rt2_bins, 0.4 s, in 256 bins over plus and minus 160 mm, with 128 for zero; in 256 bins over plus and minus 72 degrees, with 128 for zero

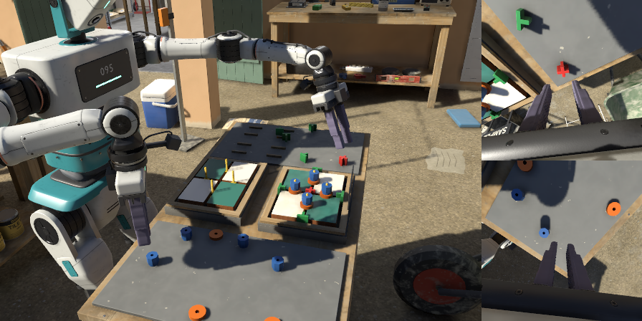R 478 -321 126, 0 0 -100, 60 -80 0, 18. L 731 310 89, 37 -10 -92, 25 97 -1, 39. Camera 969 -827 659, -40 78 -48, 90 44 -4

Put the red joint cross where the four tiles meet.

0 128 128 128 128 128 128 219 130 131 119 128 128 129 177
